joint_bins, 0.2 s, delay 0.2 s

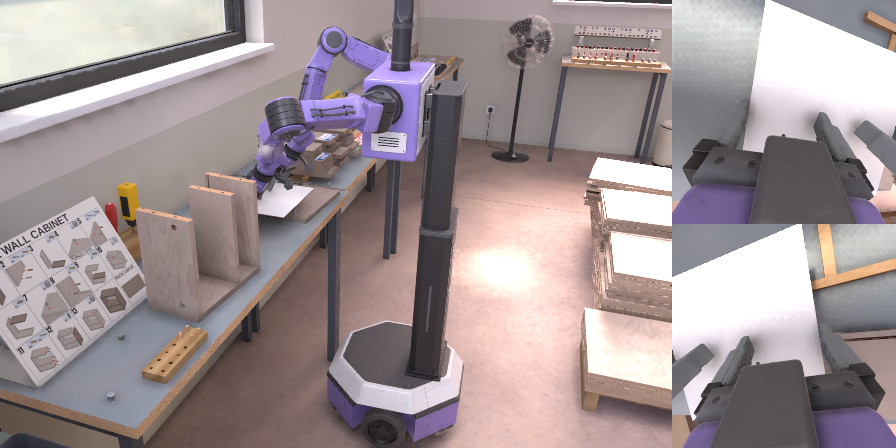R joints 122 -13 30 106 54 30 -43, 480 5 892, 45 12 -88, -8 -98 -17, 94. L joints 103 52 45 118 38 45 -105, 492 189 891, 43 -18 -88, -5 -98 18, 94. Torso joints 830. Base. Camera -264 1873 1663, 24 -87 -42, -96 -27 1

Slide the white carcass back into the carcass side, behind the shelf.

128 128 128 128 128 128 128 255 128 128 128 128 128 128 128 255 128 128 128 128
